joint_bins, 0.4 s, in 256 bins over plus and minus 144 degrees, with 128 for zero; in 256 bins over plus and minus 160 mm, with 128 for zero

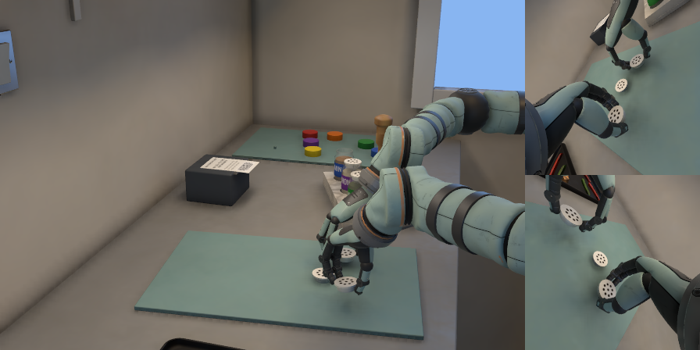R joints 103 22 -75 76 82 -76 75, 593 117 33, 0 0 -100, 88 48 0, 34, tips 13 16 104, 20 62 105, 5 62 105. L joints 85 84 -70 109 99 -56 35, 568 248 50, 1 -1 -100, -86 51 -2, 31, tips 13 -17 104, 20 -61 105, 6 -62 105. Torso joints 157. Base. Camera 444 1078 530, 28 -90 -35, -96 -30 -1

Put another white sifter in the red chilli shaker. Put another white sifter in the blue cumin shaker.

129 133 130 121 133 130 117 97 128 128 129 128 128 128 128 127 129 136 122 128 131 128 120 141 94 128 128 128 128 128 128 128 128 128 126 128 128 128
